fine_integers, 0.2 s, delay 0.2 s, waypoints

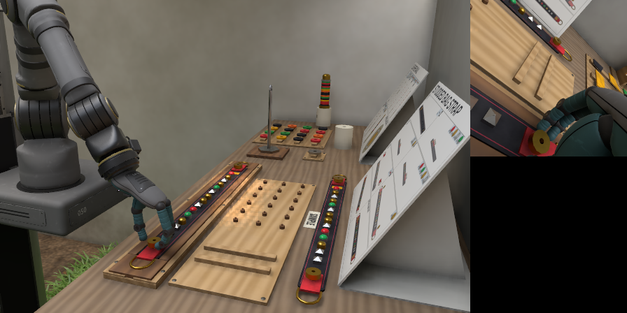R 448 -201 817, -2 0 -100, 98 -21 -2, 27, tips 13 20 104, 20 59 106, 5 59 105. Base. Camera 778 -741 1140, -32 91 -28, 94 33 1
44777,-20115,81660,-24369,-19707,254,2669,1328,1951,10412,1972,5872,10566,538,5888,10501,0,0,0

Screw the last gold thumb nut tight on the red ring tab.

44964,-20100,81848,-13876,-28205,-25,2689,1326,1964,10412,1968,5830,10560,538,5918,10554,-5,42,0
